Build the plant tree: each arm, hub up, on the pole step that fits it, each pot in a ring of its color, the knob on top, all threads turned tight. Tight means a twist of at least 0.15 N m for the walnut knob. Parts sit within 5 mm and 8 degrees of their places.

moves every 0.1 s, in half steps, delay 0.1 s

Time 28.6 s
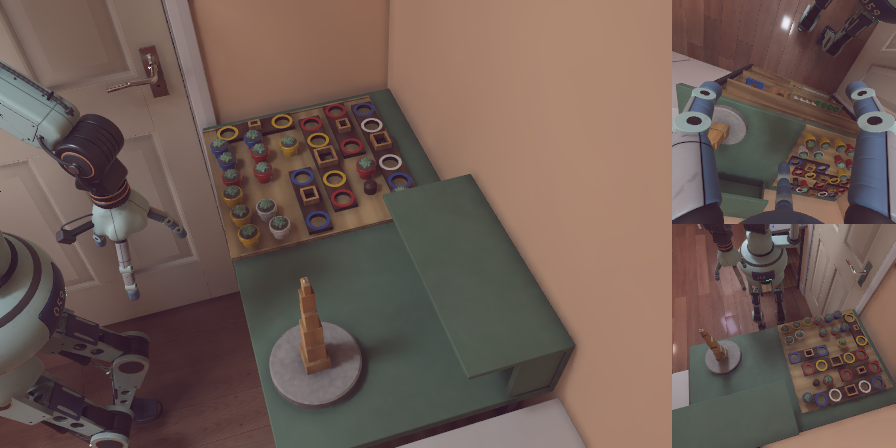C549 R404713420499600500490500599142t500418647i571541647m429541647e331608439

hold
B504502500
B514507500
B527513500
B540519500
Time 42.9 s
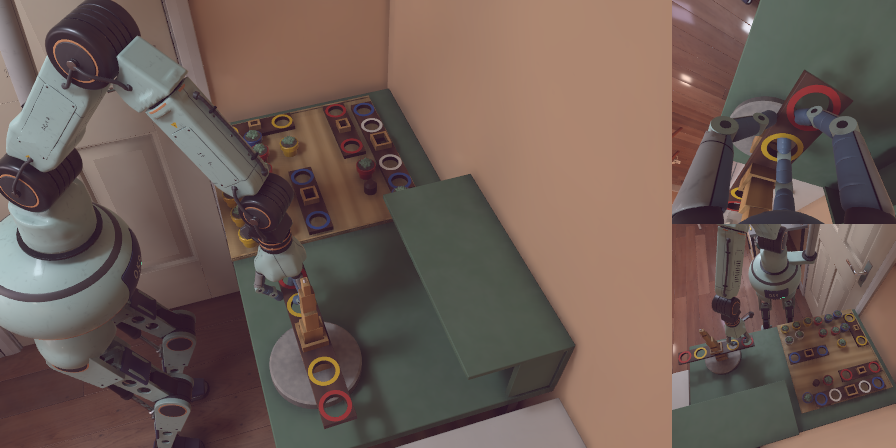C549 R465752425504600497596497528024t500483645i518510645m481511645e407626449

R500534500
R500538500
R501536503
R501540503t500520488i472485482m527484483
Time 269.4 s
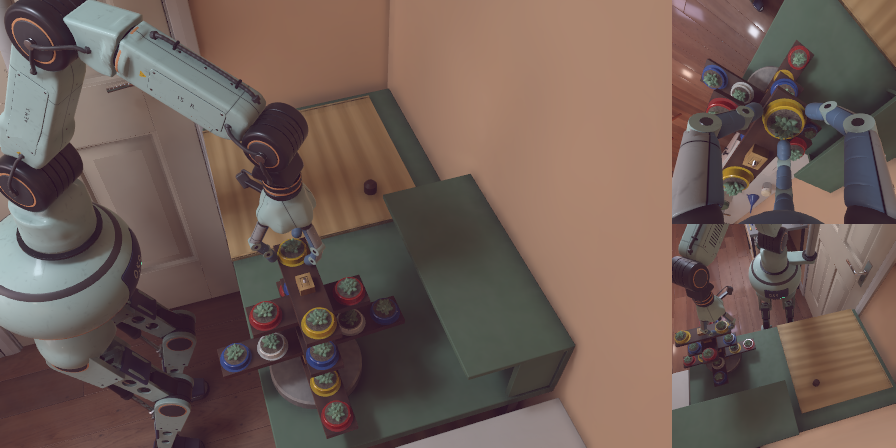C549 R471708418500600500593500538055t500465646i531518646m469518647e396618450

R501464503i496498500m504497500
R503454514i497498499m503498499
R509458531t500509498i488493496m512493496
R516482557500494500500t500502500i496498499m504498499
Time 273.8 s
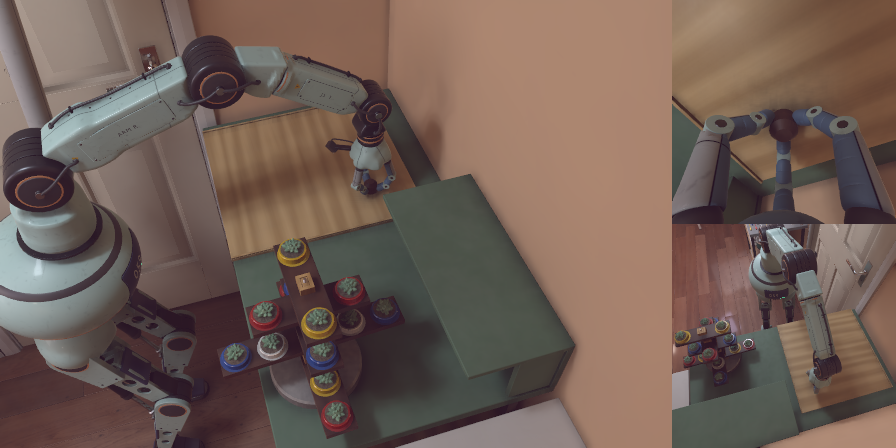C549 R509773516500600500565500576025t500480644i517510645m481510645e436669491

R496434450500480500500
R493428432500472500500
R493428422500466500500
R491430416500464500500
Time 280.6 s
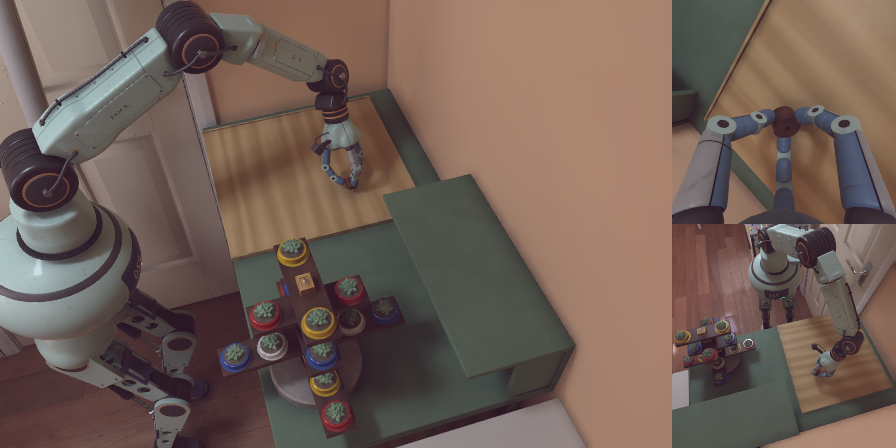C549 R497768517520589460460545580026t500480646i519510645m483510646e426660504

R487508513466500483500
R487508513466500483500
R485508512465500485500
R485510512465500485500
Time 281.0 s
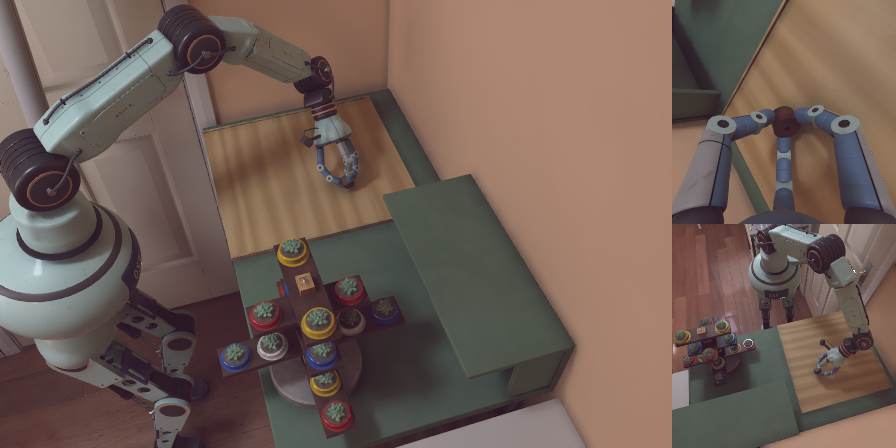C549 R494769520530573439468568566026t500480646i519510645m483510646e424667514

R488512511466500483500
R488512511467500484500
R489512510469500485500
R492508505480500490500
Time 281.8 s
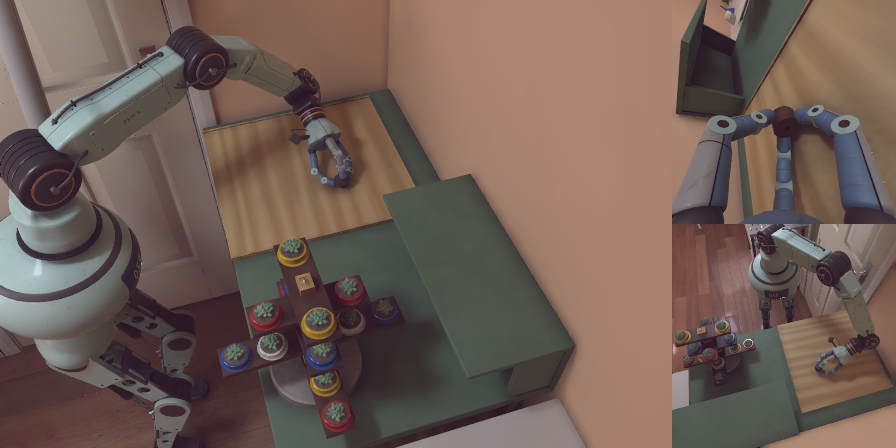C549 R491771522539546420480589542026t500480646i519510645m483510646e421686525

hold
R500502500498500499500
R500506500495500497500
R500508500494500498500
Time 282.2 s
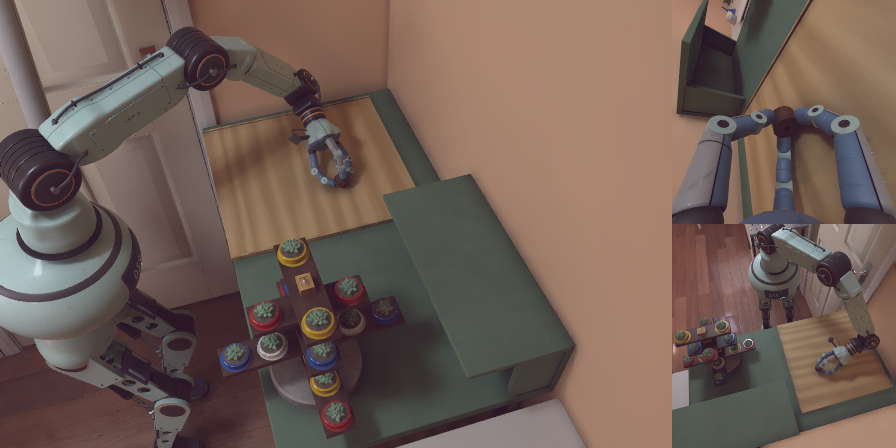C549 R491771522539545420480589541026t500480646i519510645m483510646e421686525

R500508500
R500506500i482492491m517492491
R500500500
hold
hold
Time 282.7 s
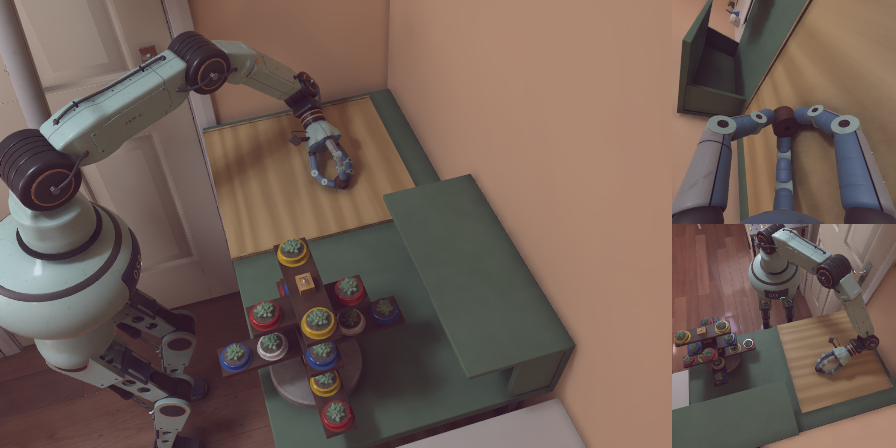C549 R491772522540543419481590539026t500480646i519510645m483510646e421689526

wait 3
Ri483492492m516493492
Rt500506498i492496497m508496497
Rt500499500i500500501m500500501
Rt500498500i502501500m498501500
Rt500498499
Ri501501499
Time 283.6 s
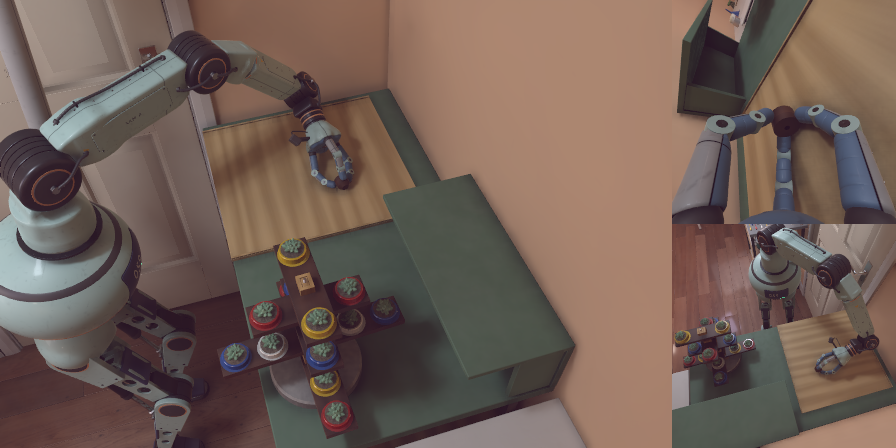C549 R491772522540543419481590539029t500478646i521511646m481510647e421689526

hold
R500498500t500495501i505504501m494504501
Rt500494501i507506501m492506501
R500498500
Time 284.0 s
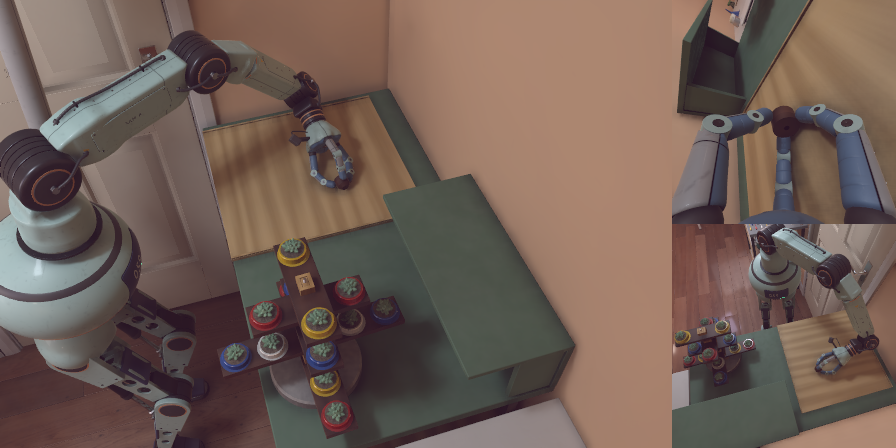C549 R491772522540543419481590539032t500476645i522512645m480511646e421689526

R500498500t500497501i506505501
Rm496503500
R500500500
Ri503503501
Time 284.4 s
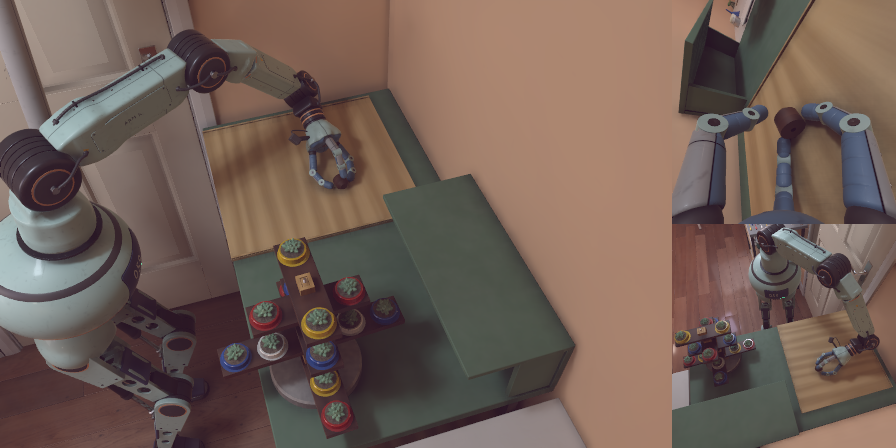C549 R491772522540543419481590539046t500470647i528516646m473515646e421688526

Ri502503501
hold
Rm500501501
Ri501503501
hold
Ri500502500
R498500499m501501500
R497496498
R494492501i500502500m502500500
R494488506t500498500m500499500
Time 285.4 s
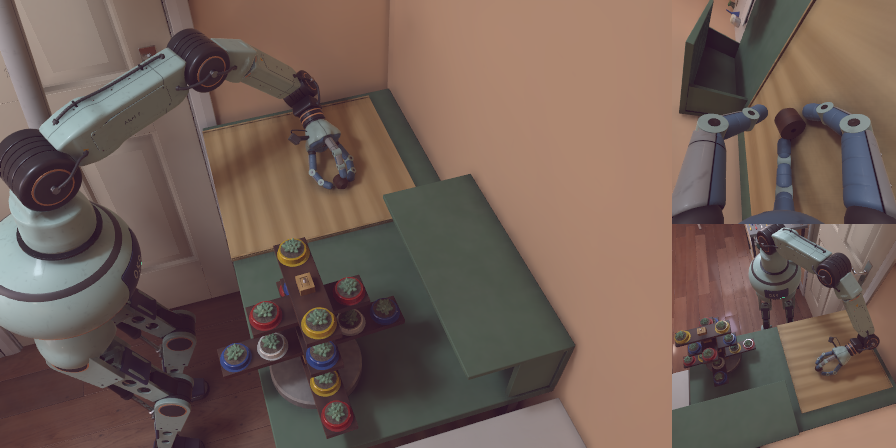C549 R491771522540543419481590539047t500470647i528517647m473516647e421687526

R495482511i500499500m499500500
R495476511i500498500
R495474511504504500500
R497476508511508502500
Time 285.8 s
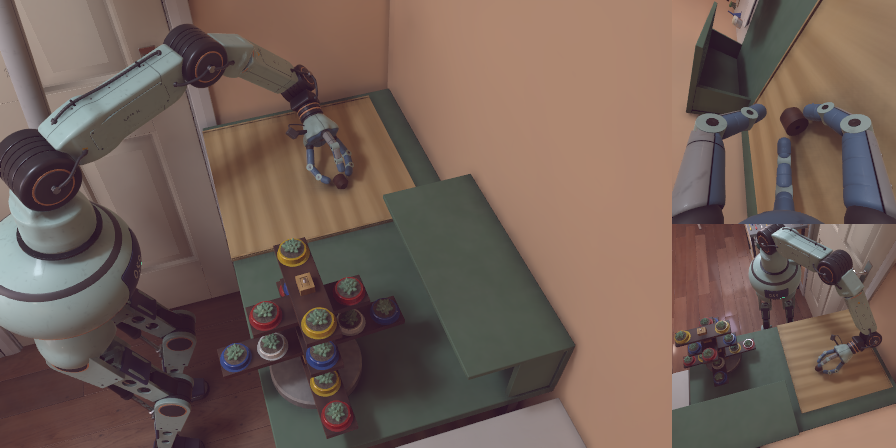C549 R490767524540543419481590539048t500468647i528517647m473516647e419684526

R501478506517514503500
R503482502525518506500
R503484502529522507500
R503486499529522507500
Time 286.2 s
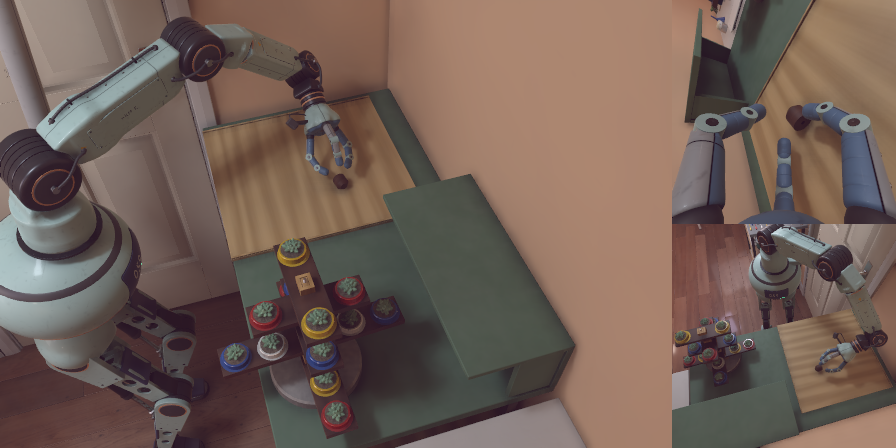C549 R489763525531554422483584551048t500468647i528516647m472516647e420679524

R504488498531522508500
R503488495531522508500
R504486493531522508500
R507486493531522508500
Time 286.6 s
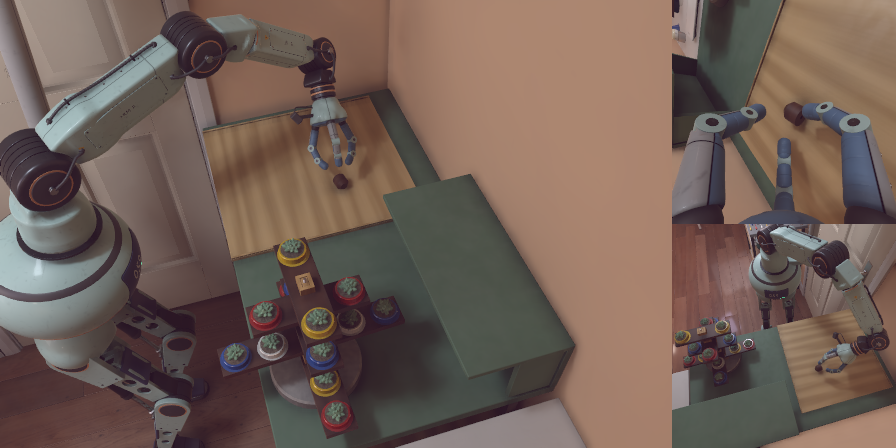C549 R490761525515572432489570571048t500468647i528516647m472516647e423673518

R508488491529522507500
R506490490529522507500
R506492487531522508500
R507492485531522508500
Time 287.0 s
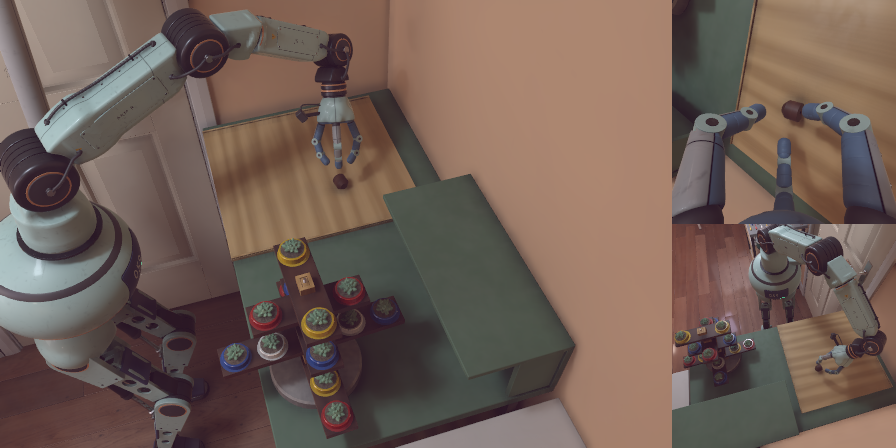C549 R490759524501586448499552586048t500468647i528516647m472516647e426668511

R508492484531522508500
R508494484531522508500
R506498483531524508500
R508498484531524508500
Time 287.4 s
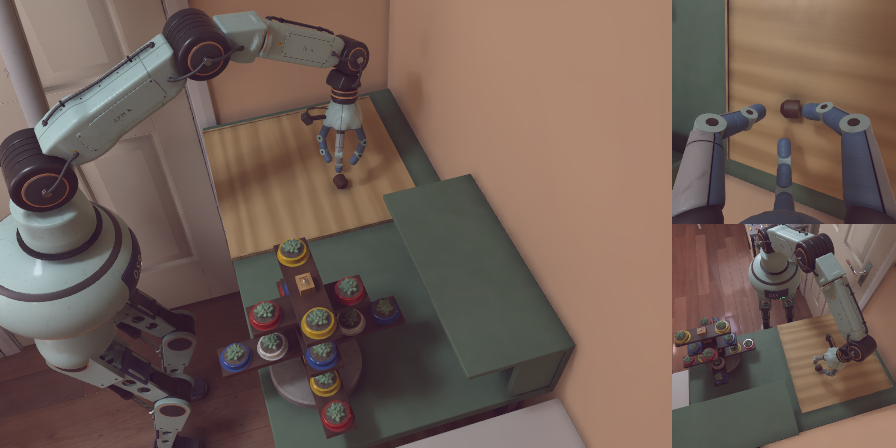C549 R492758521489595470511531594048t500468647i528516647m472516647e429663502

R508500484529522507500
R506502483529522507500
R505504484531522508500
R505506484531522508500
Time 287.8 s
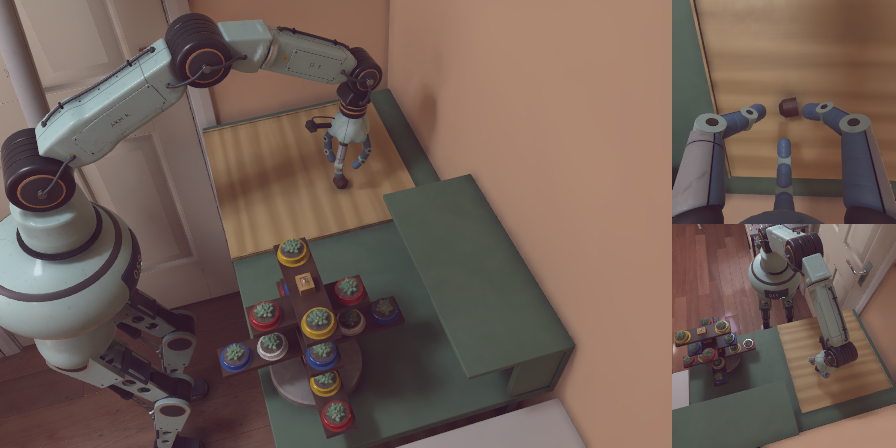C549 R493758518480598497529509595048t500468647i528516647m472516647e432660490

R505508484531522508500
R506510487531522508500
R505512489529522507500
R503514488529522507500
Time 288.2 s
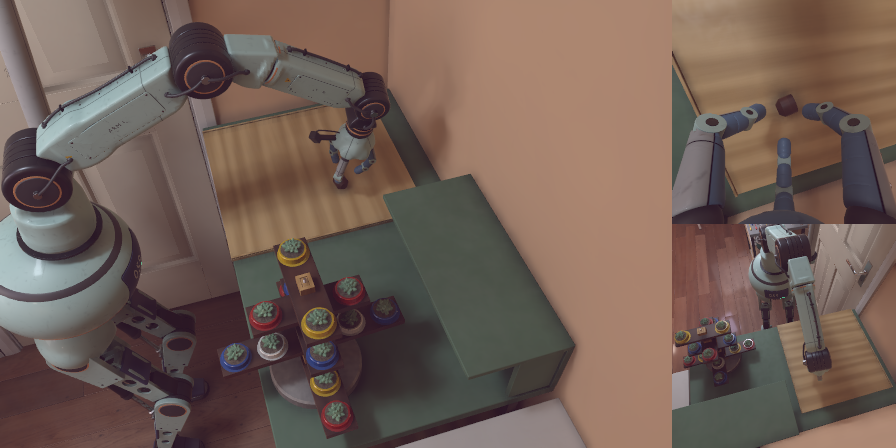C549 R494760516477595519542492590048t500468647i528516647m472516647e434660484

R502514489529522507500
R500516493531522508500
R500512496523516505500
hold
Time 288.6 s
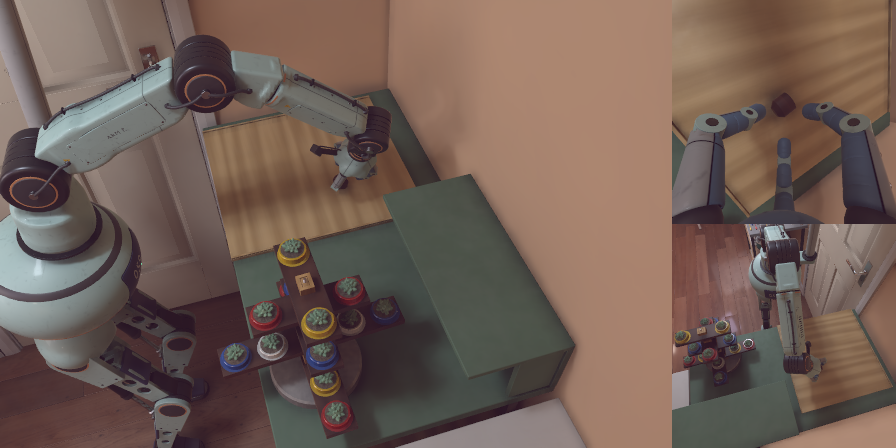C549 R494763515477587544558476578048t500468647i528516647m472516647e436661476

hold
hold
hold
R494510506510500504500
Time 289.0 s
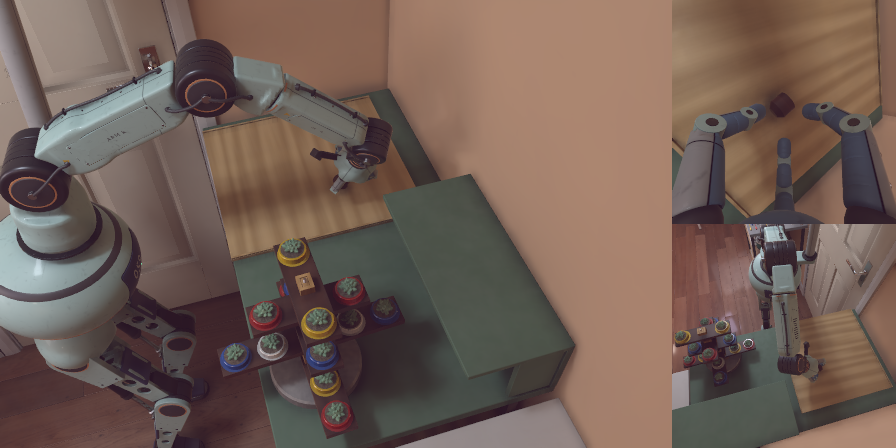C549 R494763515478585548560473576048t500468647i528516647m472516647e437662475

R490520512516500508500
R491528511515500507500
R496528507508500503500
R495522508503500502500
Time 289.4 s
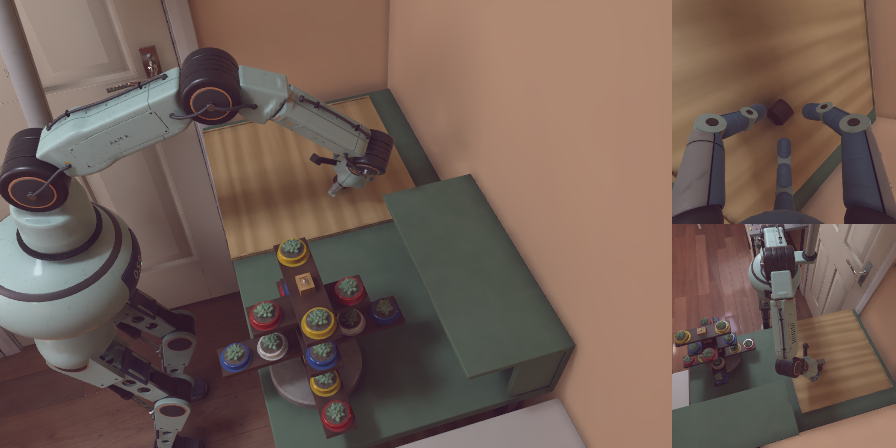C549 R493767517474580555561470573048t500468647i528516647m472516647e439666474

R495516511t500507500i494497500m506496500
R495516511t500513500i489494500m511493500
R497516505i489494500
R499510502t500505498i494496498m507496497
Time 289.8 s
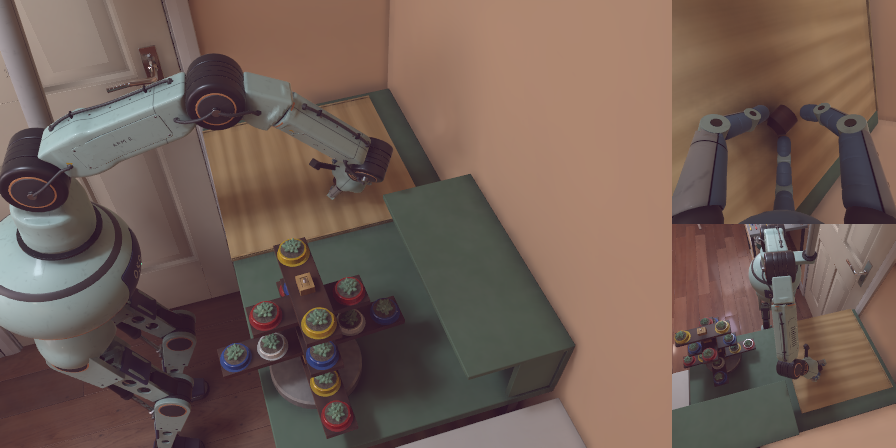C549 R491771519473579556561469573037t500475647i524514647m477513647e440669475

R500504500t500506497i492495496m508495496
hold
Ri491496497m506496498
Rt500505498
